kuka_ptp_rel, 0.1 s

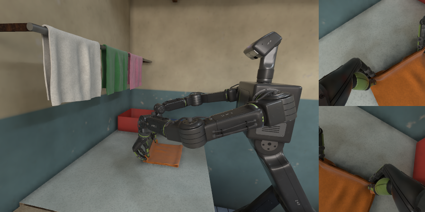R joints 75 23 -88 63 78 -65 46, 581 -99 33, -41 19 -89, 91 1 -42, 0, tips 13 43 125, 22 53 126, 4 51 128, -13 47 122, -27 49 110. L joints 71 22 -82 64 72 -69 49, 573 90 32, -42 -21 -88, -90 -2 43, 0, tips 13 -39 125, 22 -53 126, 2 -51 126, -13 -47 121, -27 -49 110. Torso joints 464. Base. Camera 325 858 487, 23 -95 -21, -97 -24 4

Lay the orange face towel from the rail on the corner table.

R: PTP_REL {A1 -0.07, A2 -0.07, A3 -0.01, A4 -0.05, A5 -0.05, A6 0.06, A7 0.04}
